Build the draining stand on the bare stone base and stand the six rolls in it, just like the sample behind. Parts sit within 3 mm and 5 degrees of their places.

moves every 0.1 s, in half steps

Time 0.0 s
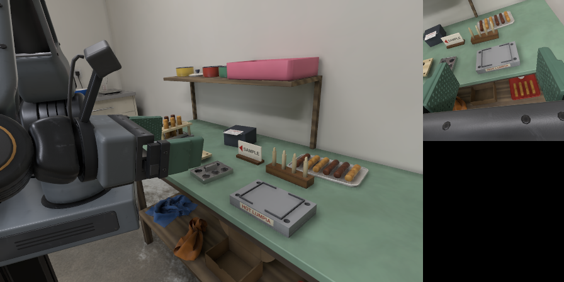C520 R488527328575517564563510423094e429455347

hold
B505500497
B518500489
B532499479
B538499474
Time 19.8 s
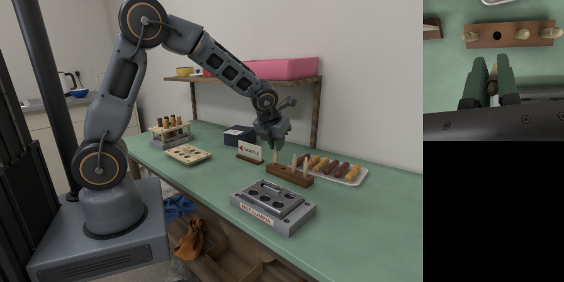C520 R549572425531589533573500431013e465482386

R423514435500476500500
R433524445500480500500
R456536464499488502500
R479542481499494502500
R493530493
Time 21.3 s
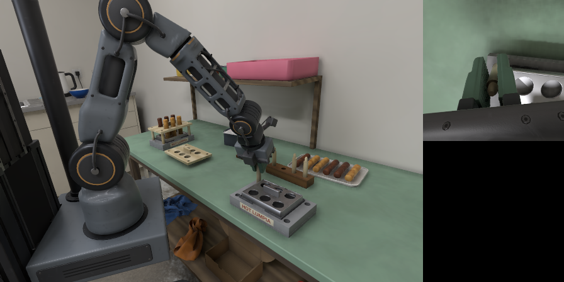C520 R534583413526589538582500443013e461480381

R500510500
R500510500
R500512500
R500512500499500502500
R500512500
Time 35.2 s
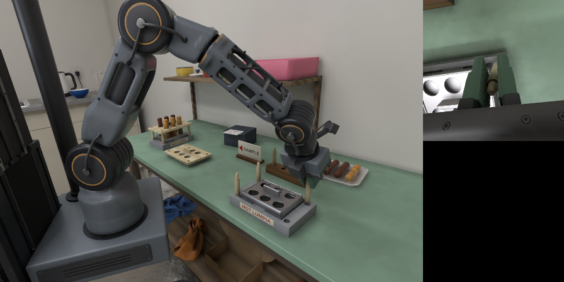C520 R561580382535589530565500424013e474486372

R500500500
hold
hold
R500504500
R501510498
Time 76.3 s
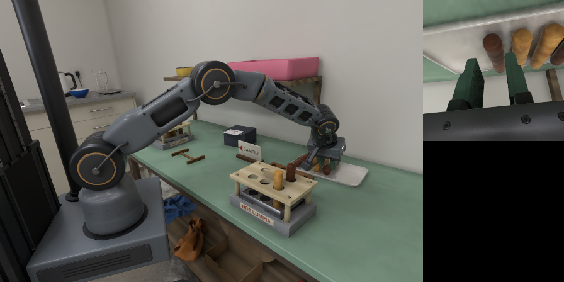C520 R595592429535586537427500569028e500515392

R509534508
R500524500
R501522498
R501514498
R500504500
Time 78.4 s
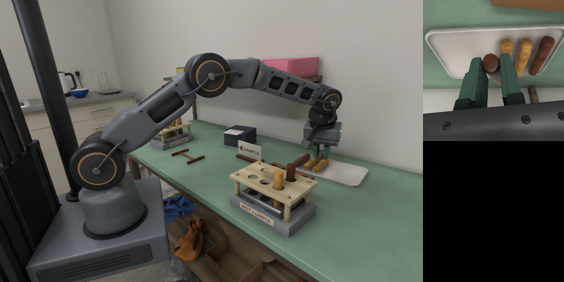C520 R583579422512598517417501556018e497510392

R434450455453474529500
R434452455451474528500
R434452455450474525500
R434452455450474522500
R435450453449474519500
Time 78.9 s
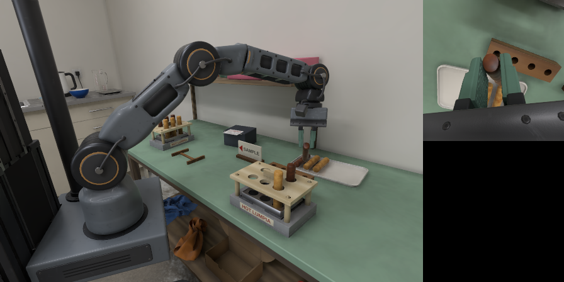C520 R565566409491596473406501535018e491504396

R437450454447474516500
R438450455446474513500
R438452455446474513500
R441454455446476510500
R447462461451476506500
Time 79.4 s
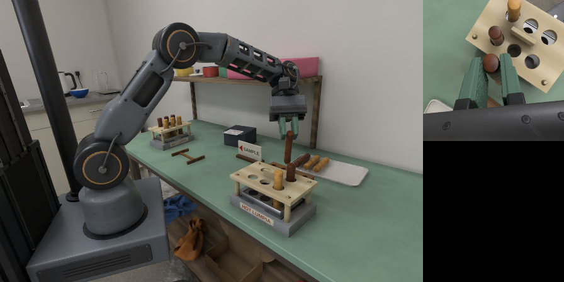C520 R549553397493570429401501512018e480494398

R452476467456478505500
R468504477467486503500
R483528486481492500500
R492526495
hold
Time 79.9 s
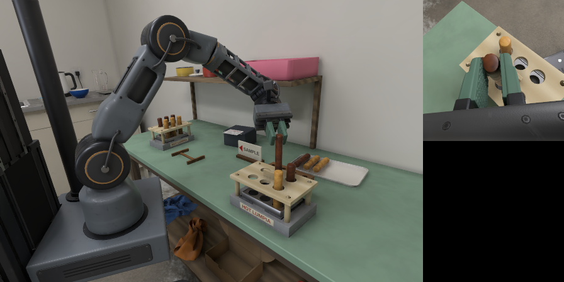C520 R542554392501551414400502500018e475491398

hold
R500500500499500502500
hold
R500502500
R502516501504500501500
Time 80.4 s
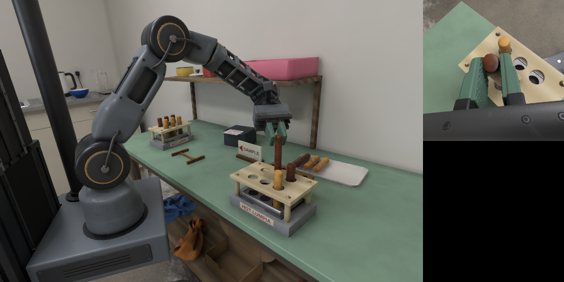C520 R541555392501550413400501500018e475491399

R501532503507500500500
R500546500
R500554500
R500554500
R500546500
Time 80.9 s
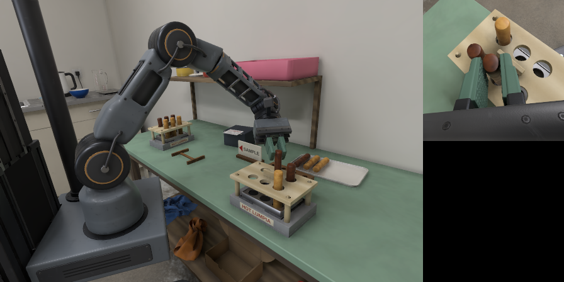C520 R542567392501553415400501500018e479494400

R500534500
R500524500
hold
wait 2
R500500500500500500510
hold
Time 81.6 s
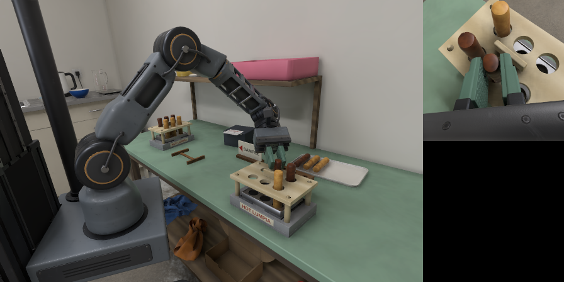C520 R542572392501553415400501500018e481496402

hold
hold
hold
hold
R500486500
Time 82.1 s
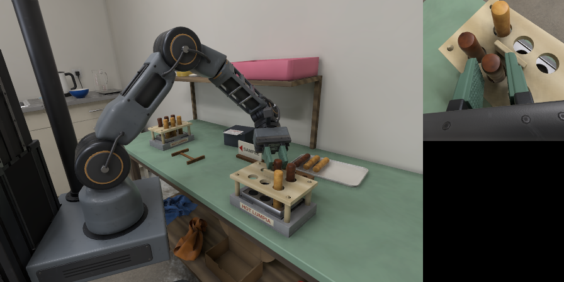C520 R542572392501553415400501499028e481496402

R500458500
R503438502504502501500
R507434507512506500500
R516452515522512500500
R524482525534518498500
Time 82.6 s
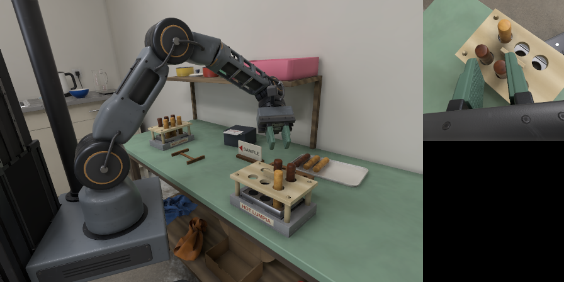C520 R544558395496563422400501506028e477492398

R533512531544522495500
R538528534549524494500
R538534537551526491500
R540536541552526486500
R540538541550526485500
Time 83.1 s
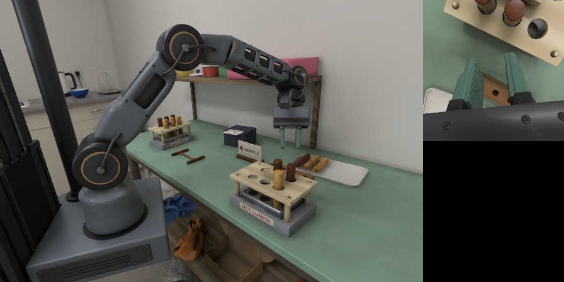C520 R554566405489591461404501529028e483496395

R543538540551528483500
R543540540551528481500
R544538538549526477500
R546536539548526474500
R546536539547528471500
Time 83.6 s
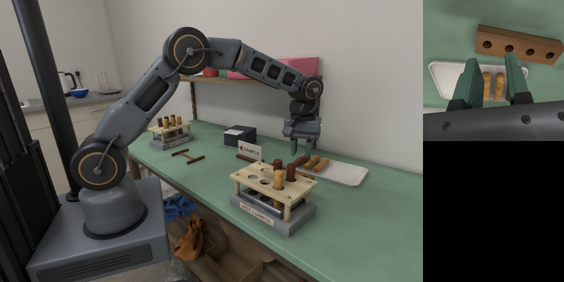C520 R566576415505600507415501552028e487498391

R547534538546528470500
R545534537544526469500
R541530532538522470500
R534524525529520474500
R521516516518514483500
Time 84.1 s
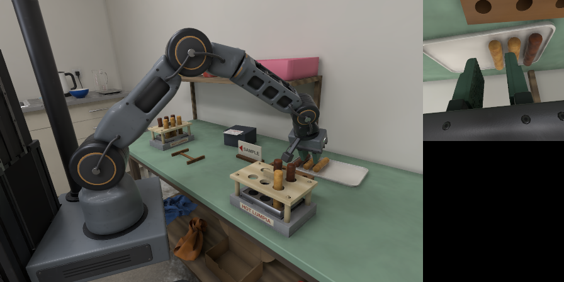C520 R578583424533588535428500569028e488499389

R507508507507506493500
hold
hold
R517508518500498500500
R536518536
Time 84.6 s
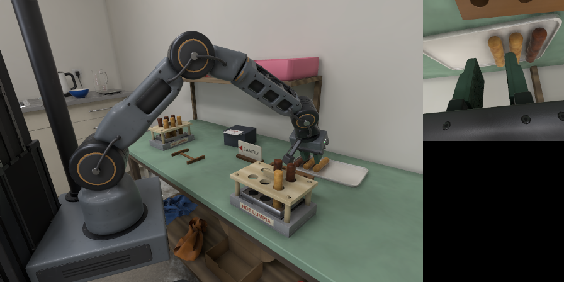C520 R581584427535586536428500569028e490500390

R548532548500496500500
R546536547
R531536532
R516534515
R505526503
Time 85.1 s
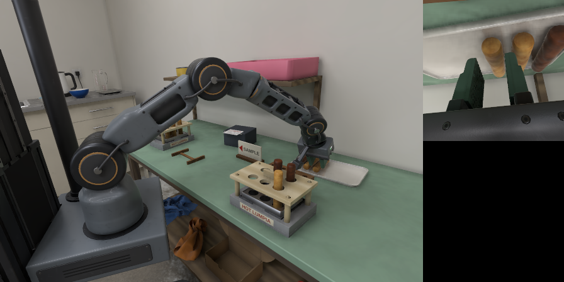C520 R589594435534586537427500568028e498513395

R502522501
R500520500
R501516498
R501510498
hold
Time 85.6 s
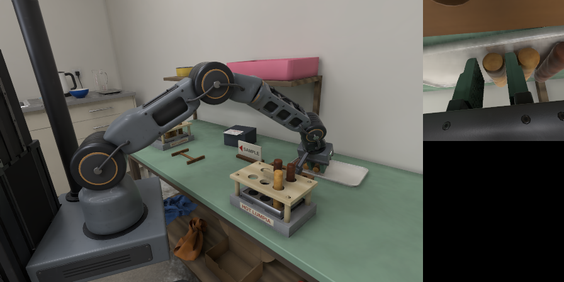C520 R589598435535586537427500568028e500516395

hold
hold
R500500500500498500497
R500500500500498500496
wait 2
R500500500500500500497
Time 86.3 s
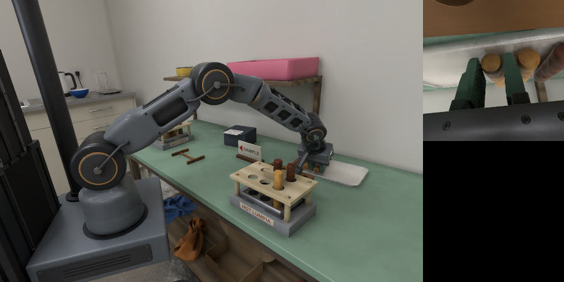C520 R589598435534586537426500568024e500516395

hold
hold
R500500500500500500497
hold
hold
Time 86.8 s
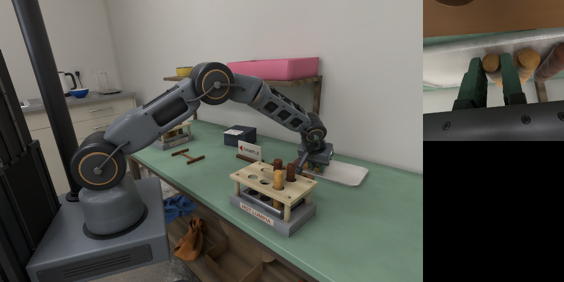C520 R589598435534586537426500568020e500516395

R498486499500500500497
R497464498499500502500
R485444490493490507500
R464432479484476513500
R446434465474466519500
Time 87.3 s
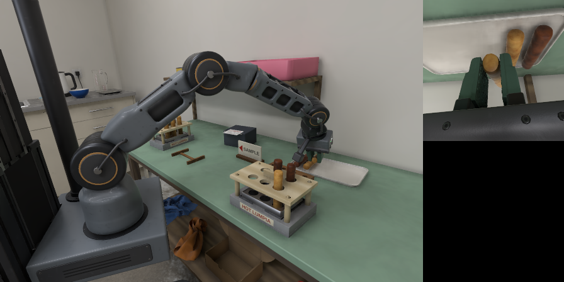C520 R584586432524591533419500559018e497510394

R436442456467460521500
R435450453464458519500
R433454452460456517500
R433456452460456514500
R435456450458456513500
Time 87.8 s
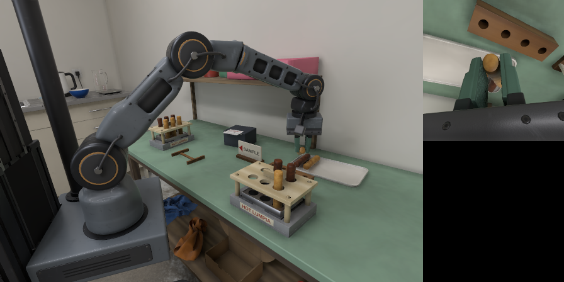C520 R566573419502600504403501523018e489500393

R436456451458456509500
R436456451456454505500
R437456450457454501500
R441456452456456498500
R442456453458456494500
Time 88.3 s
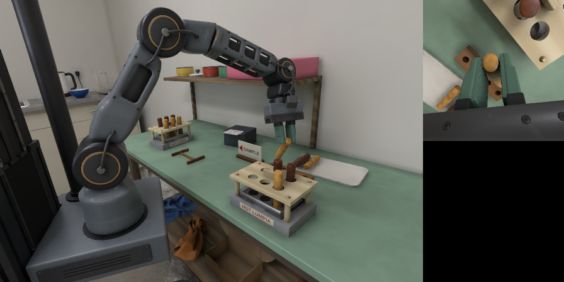C520 R550561406508594466402502482018e474488392

R443456451458456492500
R446458451458456487500
R450460453460456484500
R452464452463456480500
R458470451463458476500
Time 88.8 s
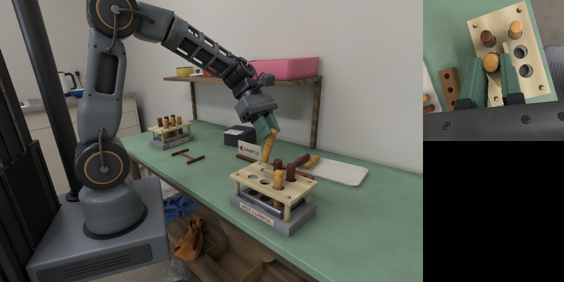C520 R536550393540573444417502444018e452478385

R467480452466460475500
R476494453470464476500
R483514463477470480500
R491534477485480486500
R496536488493490493500
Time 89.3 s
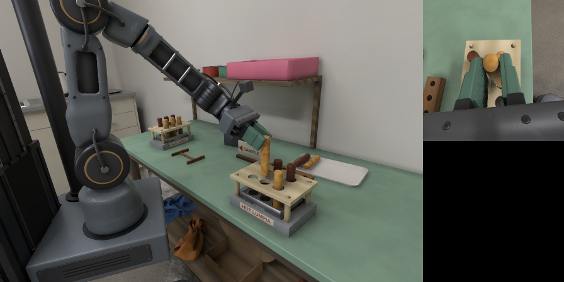C520 R531553383566551445435501424018e440475379

R498520496
hold
hold
hold
R500520500499500497500
R499540502
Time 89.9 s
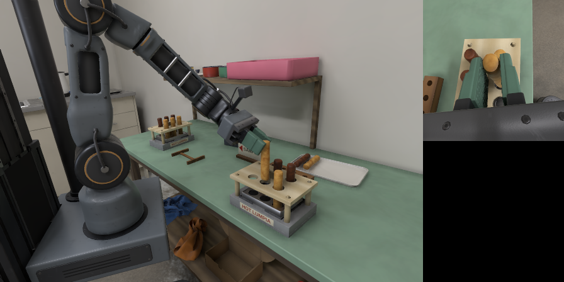C520 R531556383567549445436501423018e442475380

R501550503
R500550500
R500548500
R500542500
R500532500
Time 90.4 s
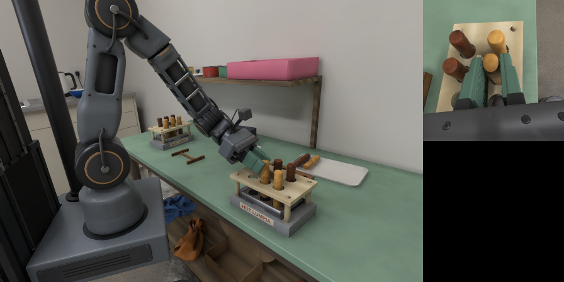C520 R531569383567549445436502423018e452478386

R500520500
R498510499
hold
R500500500
hold
R500500500500500500510
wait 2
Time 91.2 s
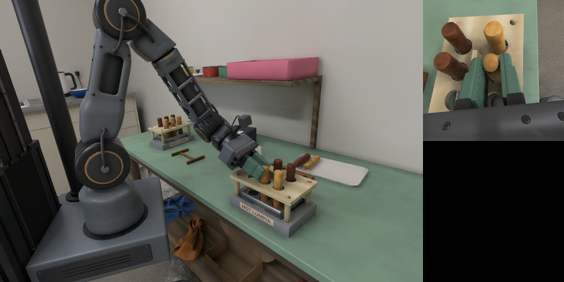C520 R531572383568549445436502423018e454478387

hold
hold
hold
R500494500
R500470500
